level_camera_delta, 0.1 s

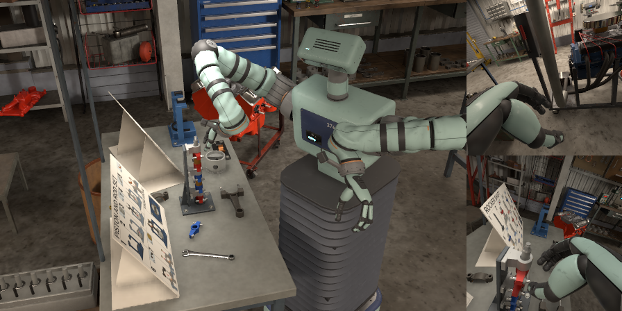R -103 803 1354, -48 88 2, 2 -2 100, 28, tips 13 20 104, 20 61 105, 5 61 105. L 260 738 872, -36 88 -31, -66 -1 75, 38, tips 13 -14 105, 20 -65 105, 5 -64 106. Base. Camera 1074, -1 53 85, 100 2 0

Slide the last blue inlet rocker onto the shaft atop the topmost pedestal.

R512516477501487488503t500498500i500500500m500500500 L500500500500500500501i500501500 B500500500
